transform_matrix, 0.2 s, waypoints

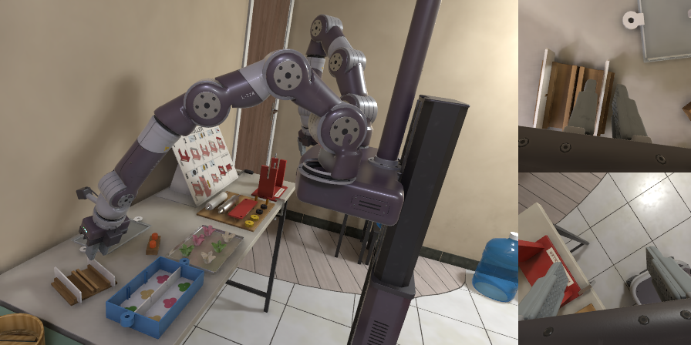R 207 -417 231, -16 -42 -89, -94 35 0, 94. L 555 370 71, 41 -11 -90, -26 -97 0, 22. Base. Camera -31 905 575, 31 -89 -32, -92 -37 13
right matrix: -0.307 -0.938 -0.160 0.207 -0.838 0.346 -0.421 -0.417 0.451 0.004 -0.893 0.231; gripper: 0.094
left matrix: 0.873 -0.260 0.412 0.555 -0.237 -0.966 -0.107 0.370 0.426 -0.004 -0.905 0.071; gripper: 0.022
base: 0.000 0.000 0.000

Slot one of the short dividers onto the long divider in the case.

right matrix: -0.304 -0.940 -0.155 0.207 -0.837 0.341 -0.429 -0.417 0.456 -0.001 -0.890 0.231
left matrix: 0.877 -0.249 0.410 0.560 -0.228 -0.969 -0.099 0.369 0.422 -0.007 -0.907 0.040
